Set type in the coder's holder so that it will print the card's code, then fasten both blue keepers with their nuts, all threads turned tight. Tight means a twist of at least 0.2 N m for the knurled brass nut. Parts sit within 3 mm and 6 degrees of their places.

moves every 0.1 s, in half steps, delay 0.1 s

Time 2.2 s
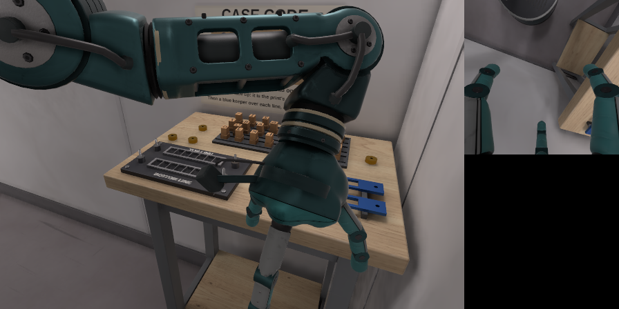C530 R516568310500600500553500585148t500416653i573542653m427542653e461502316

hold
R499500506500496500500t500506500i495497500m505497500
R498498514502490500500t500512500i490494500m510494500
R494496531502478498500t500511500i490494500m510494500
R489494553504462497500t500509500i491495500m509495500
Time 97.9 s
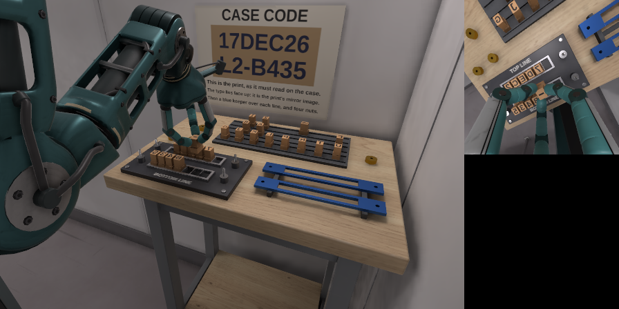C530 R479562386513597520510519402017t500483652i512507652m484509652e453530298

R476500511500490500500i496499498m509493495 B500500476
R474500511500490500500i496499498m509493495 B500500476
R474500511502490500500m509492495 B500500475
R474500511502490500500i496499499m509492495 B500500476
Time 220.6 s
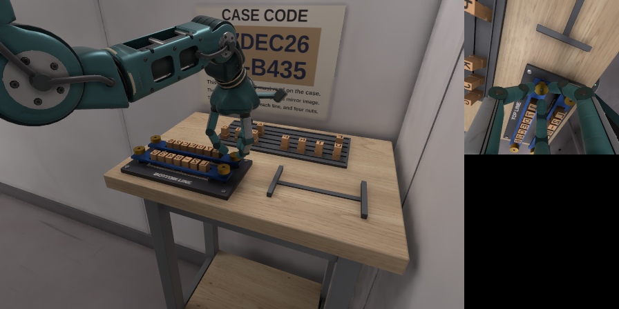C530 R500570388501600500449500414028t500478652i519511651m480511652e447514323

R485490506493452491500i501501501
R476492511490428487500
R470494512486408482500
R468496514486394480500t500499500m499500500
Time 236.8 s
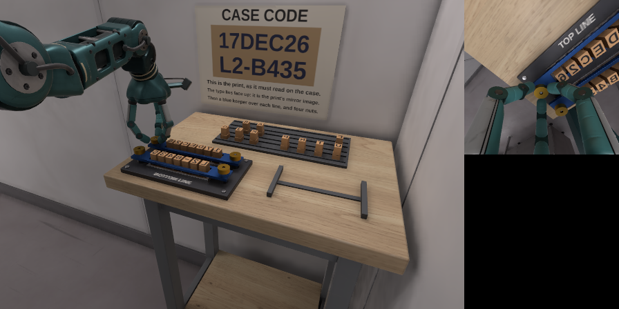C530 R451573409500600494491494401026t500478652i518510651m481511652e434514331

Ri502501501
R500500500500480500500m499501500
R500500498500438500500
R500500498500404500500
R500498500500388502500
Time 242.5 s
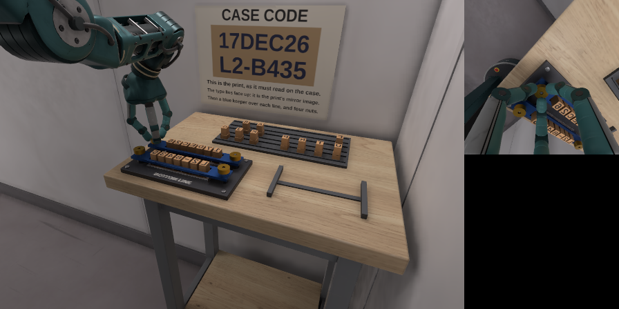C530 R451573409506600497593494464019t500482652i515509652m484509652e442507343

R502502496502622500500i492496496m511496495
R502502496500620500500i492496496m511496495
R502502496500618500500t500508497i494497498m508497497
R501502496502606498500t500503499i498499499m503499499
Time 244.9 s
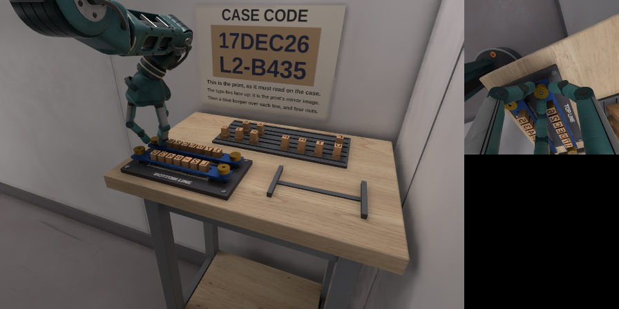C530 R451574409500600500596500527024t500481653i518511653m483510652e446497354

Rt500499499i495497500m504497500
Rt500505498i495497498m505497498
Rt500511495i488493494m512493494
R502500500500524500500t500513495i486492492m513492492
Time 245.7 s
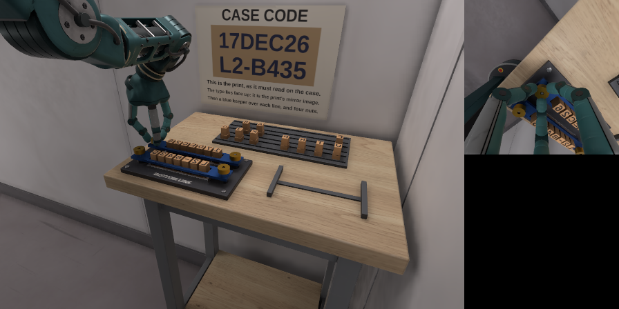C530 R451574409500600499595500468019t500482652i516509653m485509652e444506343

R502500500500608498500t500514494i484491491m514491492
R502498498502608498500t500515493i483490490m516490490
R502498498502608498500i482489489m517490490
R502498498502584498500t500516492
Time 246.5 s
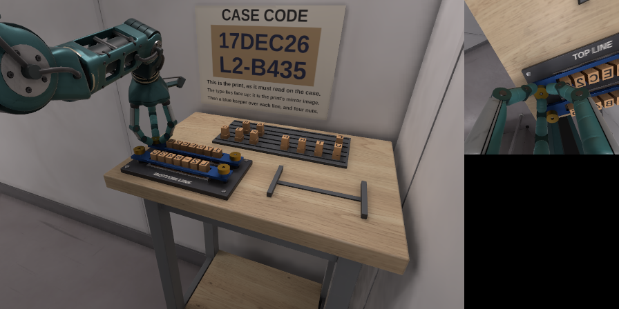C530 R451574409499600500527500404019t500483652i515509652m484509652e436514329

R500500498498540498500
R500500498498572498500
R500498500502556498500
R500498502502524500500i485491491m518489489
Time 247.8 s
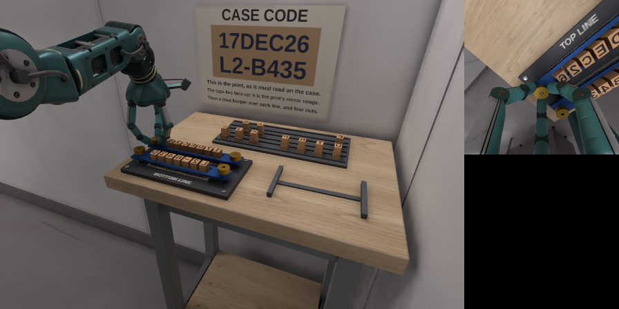C530 R451574409500600500492500400024t500479653i517510652m482510652e433515327

R500494500t500498500m498501499
R500486500
R500482500
R500484498i501501500m500500501
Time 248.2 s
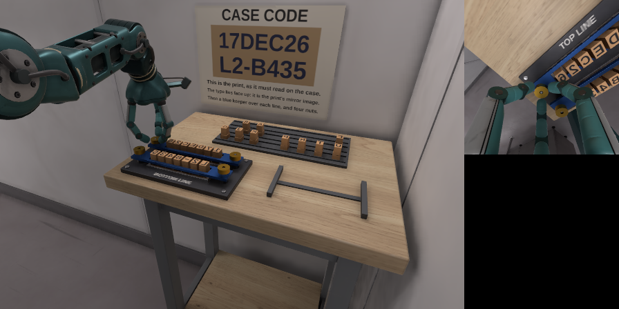C530 R451572409500600500491500400028t500477653i519511652m480511652e433515327

R500488500m500500501
hold
hold
hold
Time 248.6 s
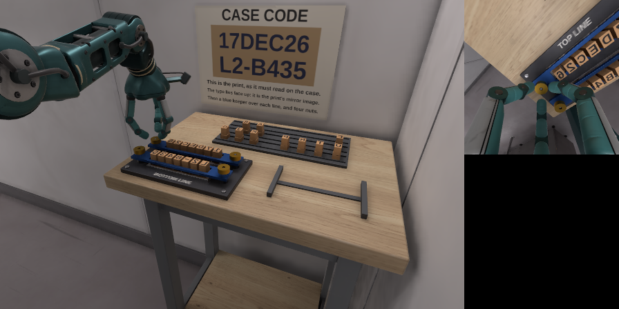C530 R451570409500600500491500400029t500477653i520511652m480512653e433515327

B496500500
B484500500
B470500500
B465500500
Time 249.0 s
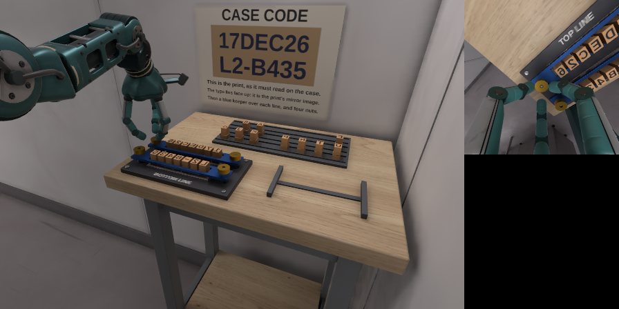C530 R447571407499600500492500400029t500477653i520511652m480512653e428515325

R489496494 B472500500
hold
hold
hold
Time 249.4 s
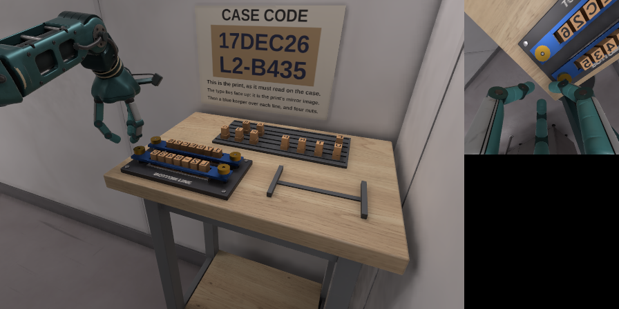C530 R437569403501600500492500400029t500477653i520511652m480512653e421515322

hold
hold
hold
hold
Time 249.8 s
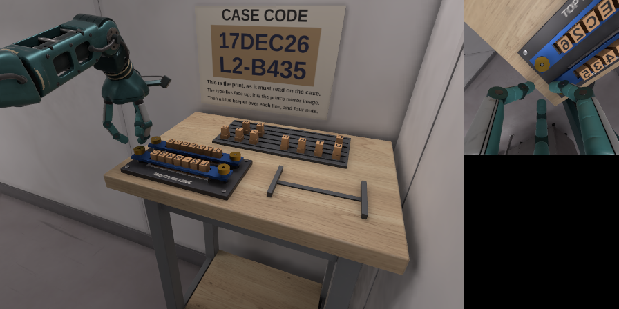C530 R439570404500600500491500400029t500477653i520511652m480512653e421515322

hold
hold
hold
R500498500
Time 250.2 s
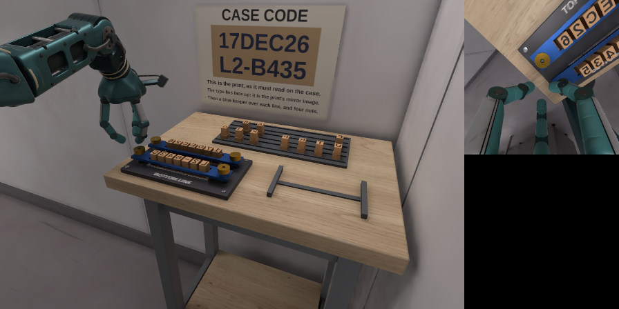C530 R439570404500600500492500400029t500477653i520511652m480512653e421515322

R496490498t500499500i501501500m499501500
R496480498
R502474498500492498500
R510472497499480494500
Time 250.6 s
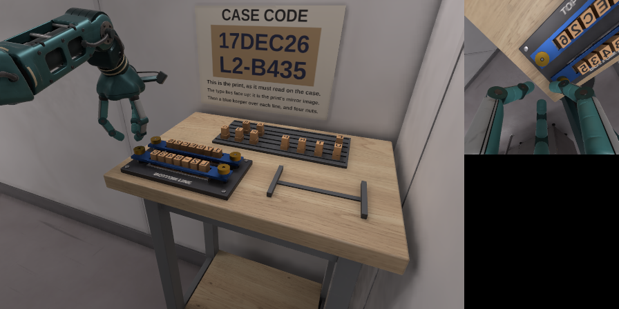C530 R439567403501600500494500400031t500476653i521512652m479512653e421515322

R517476494497462490500
R522482487496442483500
R529492482497420477500
R533498478495406475500
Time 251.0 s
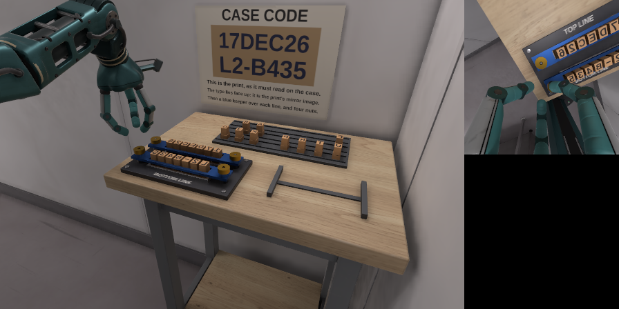C530 R444563401513599501534496406031t500476653i521512652m479512653e423515322

R535500478493398473500
R537500479493392473500
R537500481491390473500
R537500481489390472500
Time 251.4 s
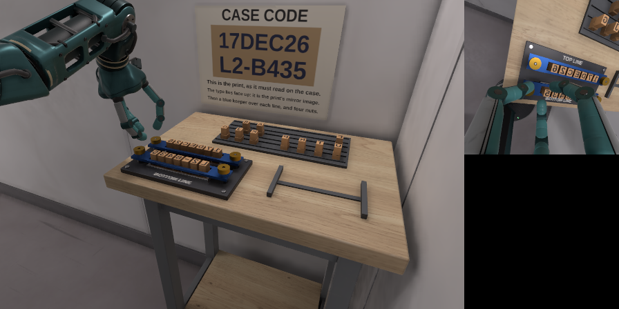C530 R452563396528595513588480457032t500476653i521512652m479512653e426515321

R537500479492394471500
R537500479496396467500
R537502477503400462500
R538502475506404456500
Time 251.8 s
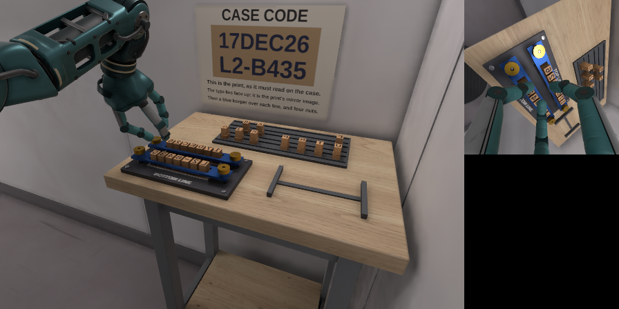C530 R460563393533588535586457528032t500476653i521512652m479512653e427516319

R538502475500406456500
R537500479492406455500
R539500481481404459500
R539498481472404464500
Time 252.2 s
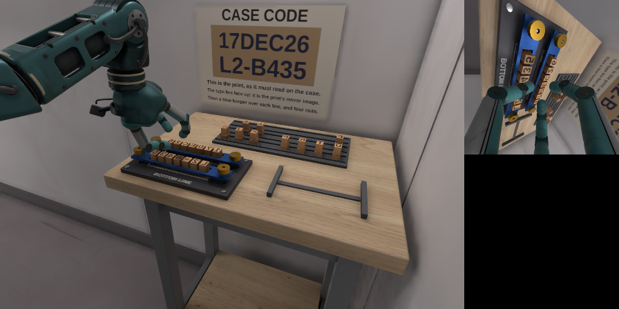C530 R468563388527580553532440574032t500476653i521512652m479512653e425517314

R541498483465406471500
R543498483460406479500
R543498483460404485500
R541498483461400487500
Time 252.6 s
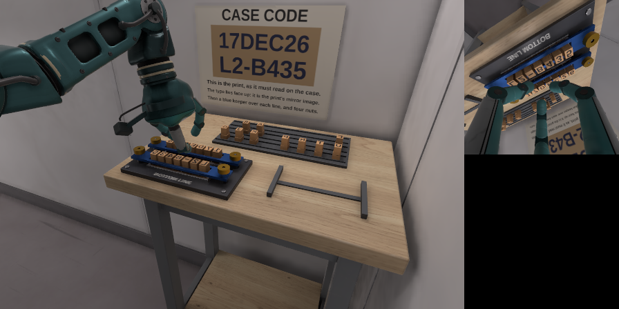C530 R476563384506590543464462585032t500476653i521512652m479512653e431515320

R539498483470396484500
R537498481478392481500
R535500480482390482500
R535500480484390482500
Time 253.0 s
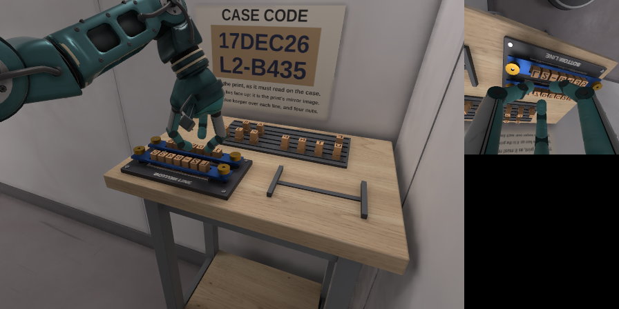C530 R484563379491597523409483538032t500476653i521512652m479512653e434514320

R537500483484392484500
R537500483482398486500
R532504484484410486500
R528508487487426488500
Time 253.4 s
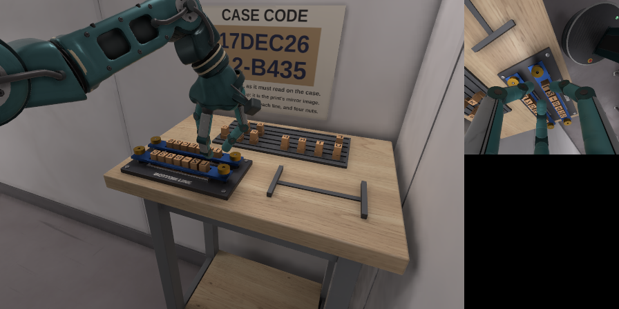C530 R492563375492600503406493467032t500476653i521512652m479512653e436514319

R517514490491450493500
R511518493495470495500
R504518497498486498500
R500514498
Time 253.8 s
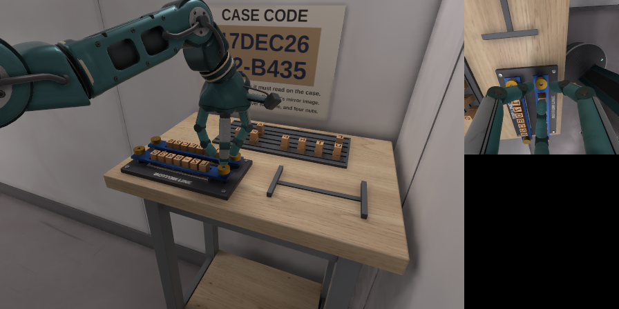C530 R495567374496600497417494444032t500476653i521512652m479512653e437514318

R500508498
R500504500
hold
hold
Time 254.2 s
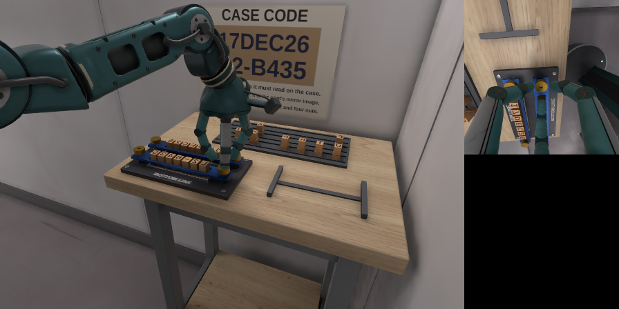C530 R495568373496600497417495444032t500476653i521512652m479512653e437514318

R500504500500496500500
R500510500500494500500
R500518500500492500500
R500522500500494500500
R500518500500496500500
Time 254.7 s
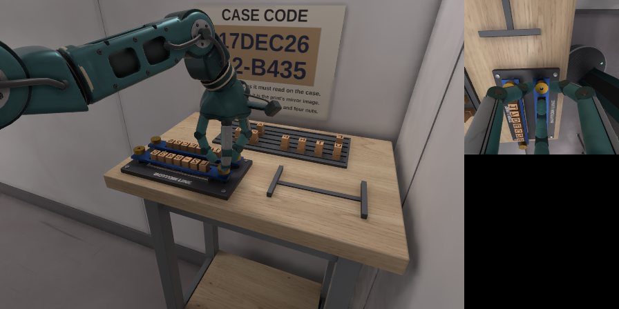C530 R495571374496600496420494440032t500476653i521512652m479512653e437514318

R500512500t500503500i498499500m503498500
Rt500506500i496498500m505497500
hold
R500500500500502500500t500506500i496498500m505497500
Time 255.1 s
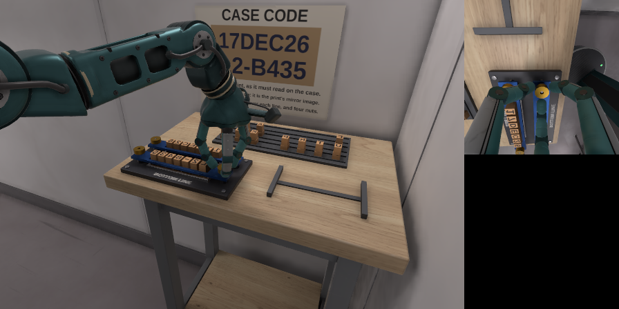C530 R495573374496600496421494439025t500480653i519511652m482510653e437514318

Rt500501500i496498500m505497500
Rt500500499i498499500m501500499
R500500500500508500500t500505498i496498498m505497497
R500502498500544500500t500509496i492495496m509495495
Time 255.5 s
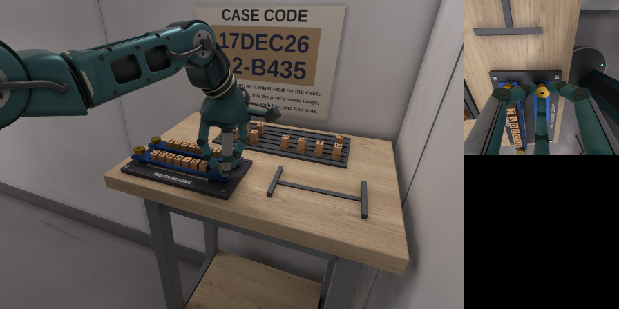C530 R495573374496600497420494441022t500481653i517510653m483510653e437514318

R498502500500584500500t500510496i491495495m511494495
R498500500500608500500t500508496i493496496m509494495
R498500500500616500500t500509496i492495496m510494495
R498500500498618500500t500510496i491494496m511494495
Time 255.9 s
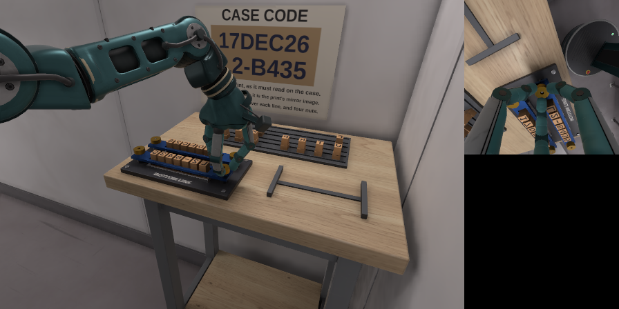C530 R495573373494600500400494498020t500482653i516509652m484509652e438511324

R498500502498620500500i490494495m511493494
R498500502498620500500
R498500502498620500500
R498500504500620500500
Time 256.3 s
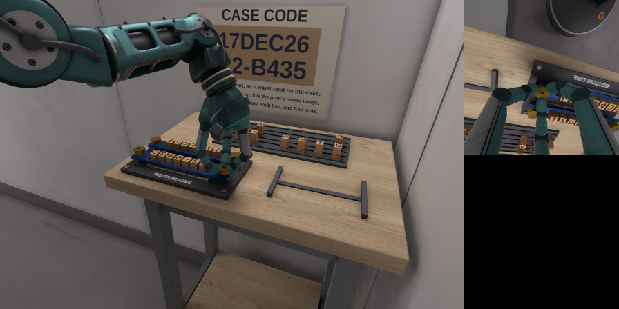C530 R495573373497600504435495576020t500482653i516509652m484509652e446503334

R499500504500620502500
R499500504500618502500
R499500504500620502500
R499500504502620502500
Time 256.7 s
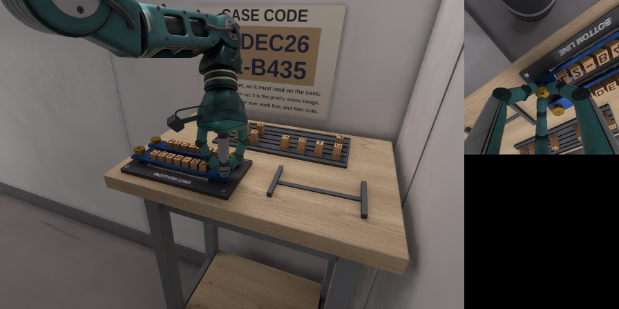C530 R494573373502600505516495599020t500482653i516509652m485509652e457492342

R501500504502620502500
R501500504502620502500
R501500504502622500500
R503500504502622500500
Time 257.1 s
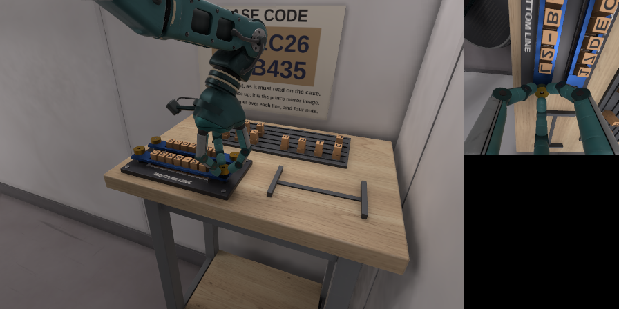C530 R494573373505600502586495550020t500482653i516509652m485509652e462490338

R504500502504620501500
R504500502504620501500
R504500502504620499500i491494495m510493495
R504500502502620498500
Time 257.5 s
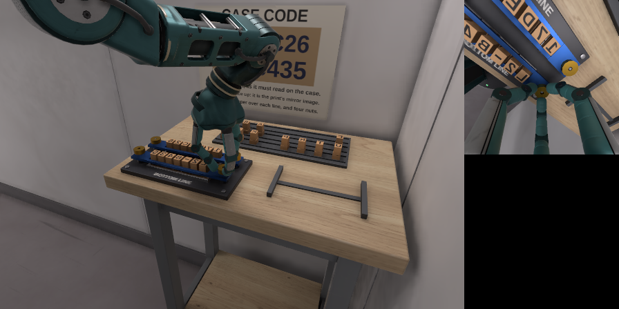C530 R494573373505600497594494466020t500482653i516509652m485509652e457501328

R504500501504622499500
R504500501504620499500i491494496m510493495
R502500500502620498500i491494496m510492495
R502500498502620498500i491494496m510492495
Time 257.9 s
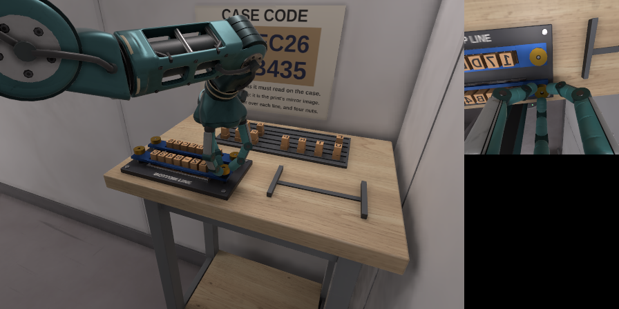C530 R494573374501600494534494406020t500482653i516509652m484509652e446510319

R502502498502620498500t500509496i493495496m509493495
R502500498502608498500t500504498i497498498m504497498
R500500498500590498500t500499500i501500500m500500499
R500500500500556498500t500499500m499501500
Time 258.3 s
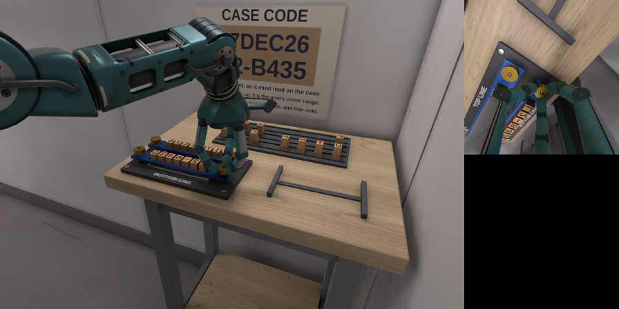C530 R495573374497600495454494412021t500482653i516509652m484509653e439513317

R500500500500524498500t500498500i501501500m499501500
Rt500498500i502501500m498501500
R500500500500500498500t500497500i503502500m497502500
hold
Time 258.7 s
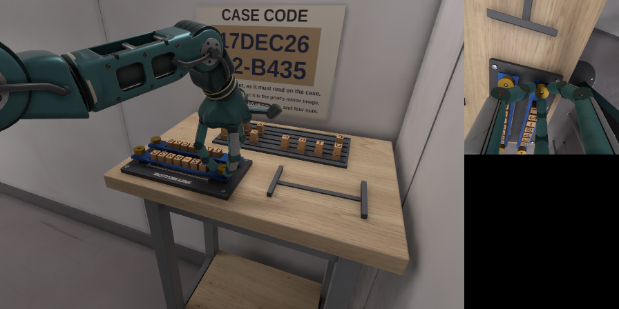C530 R495573374497600496439494421025t500479653i518510652m482510653e438514317

R500500500500480500500t500498500i501501500m499501500
R500500500500438500500
R500500500500404500500
R500500500500388500500t500500499
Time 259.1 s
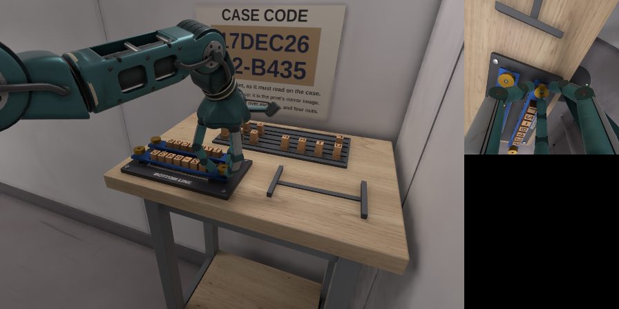C530 R494573373498600495464494407030t500477653i520511652m480512653e440513317

R500500500500382502500
R502498502500380502500
R502498502502378500500
R502500500502380502500
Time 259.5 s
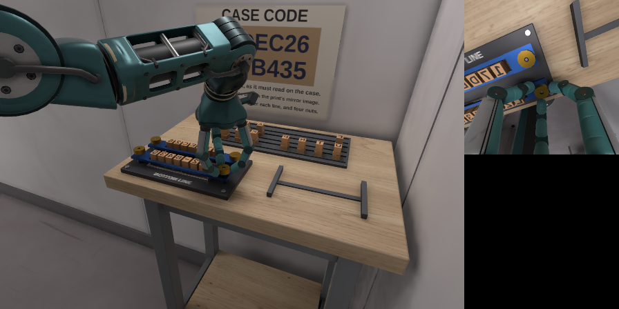C530 R494573374503600495548494412029t500477652i520511652m480512653e450507322

R500500500500380502500
R500498500498380500500
R500498500498380500500
R500498500498382502500
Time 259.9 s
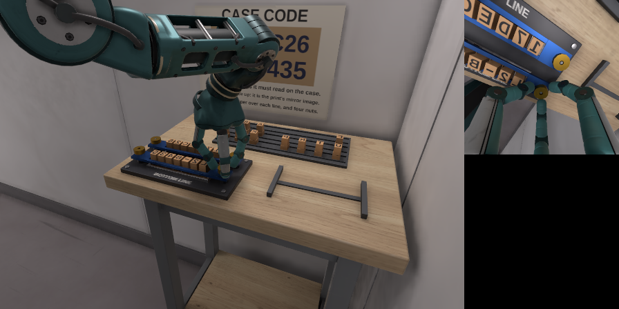C530 R495573374506600499598494482029t500477652i520511652m480512653e460496332

R500498500500382502500
R500500500500380500500
R498500500498380500500
R498498500498380500500
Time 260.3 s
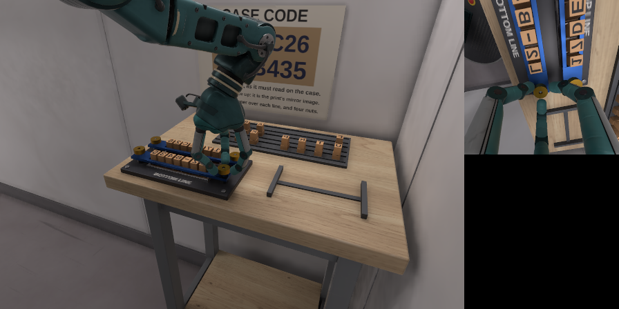C530 R495573374504600504577494564029t500477652i520511652m480512653e462488341

R500498500500380500500
R500500500500382498500
R500502500500382498500
R500502500500382498500
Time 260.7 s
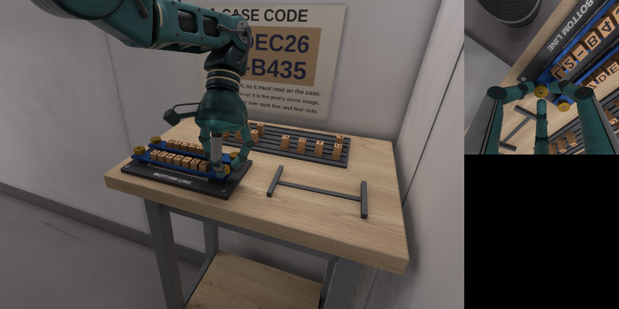C530 R495573374499600506500494600029t500477652i520511652m480512653e452496339

R502500500500380498500
R500500500500380498500
R500500500500380498500
R498502500500382498500
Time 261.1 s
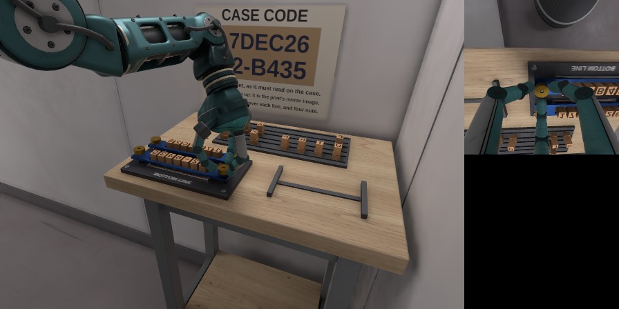C530 R495573374495600503423494564029t500477652i520511652m480512653e442507330

R500500500500382500500
R500500500502380500500
R500500500502386500500t500503500i497498500m504498500
R500502500502400498500t500504500m505497500
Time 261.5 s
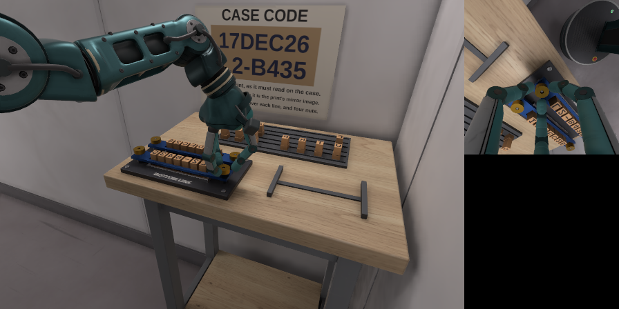C530 R495573374494600498402494481029t500477652i520511652m480511653e437513320

R502500500502422498500t500504500i496498500
R500500500502456500500t500504500i496498500m505497499
Rt500504500i501500500m501500499
Rt500501500i498499499m504498499
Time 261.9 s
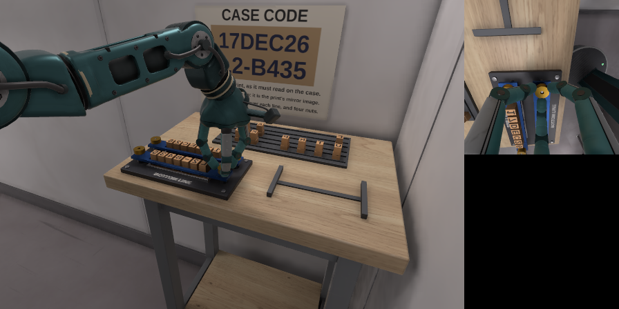C530 R494573374496600497421495439022t500481652i518510653m483510653e437514317

R502502498500514500500t500503498i493496496m508496496
R500502498500554500500t500506496i488493494m512493494
R500500498500590500500i489494495
R500500500500610500500t500508497m512493494
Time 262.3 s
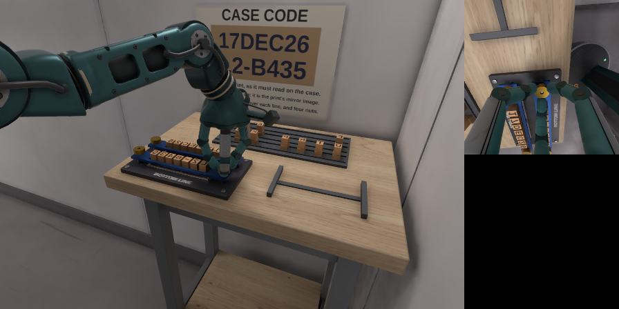C530 R494573374495600498408495462020t500482652i516509652m484509653e437513320

R500500500498616500500
R500500500498620500500
R500500500500620500500
R500500500500620500500
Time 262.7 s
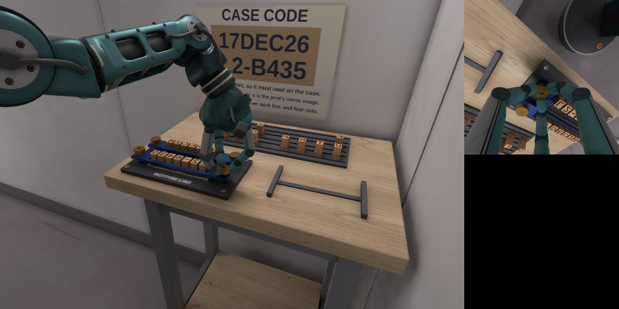C530 R495573374495600502411495545020t500482652i516509652m484509652e442507330

R498500500500620500500
R500500502500620500500
R500500502500618502500
R500500502500618502500
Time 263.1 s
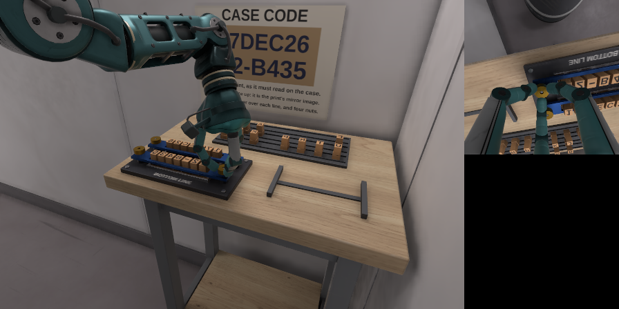C530 R495573373499600506478494597020t500482652i516509652m484509652e452497339

R500500502500620500500
R500500502500618500500
R500500502502618502500
R500500502502620500500
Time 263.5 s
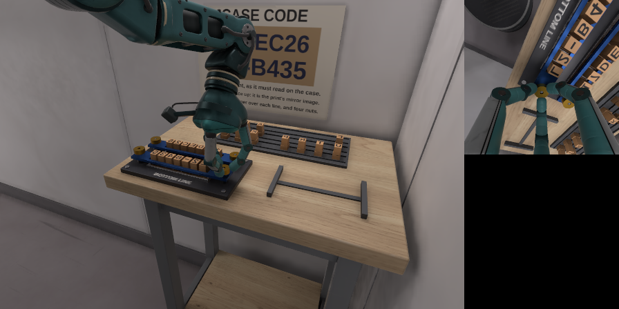C530 R495573373504600504560495580020t500482652i516509652m484509652e462488341

R502500502502620500500
R501500504502620500500
R501500504502618500500
R502500502502618500500
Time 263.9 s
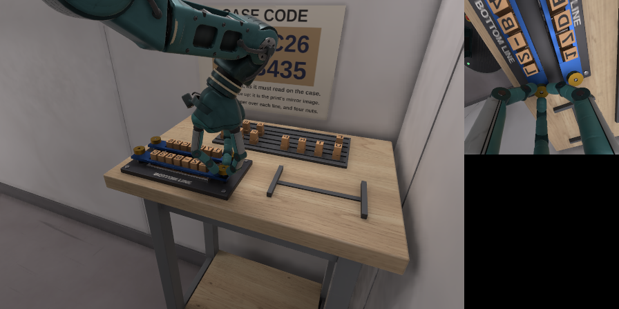C530 R494573373506600500600494504020t500482652i516509652m484509653e460496332

R502500502502618500500
R502500502500620500500
R502500502500620498500
R502502502502620498500
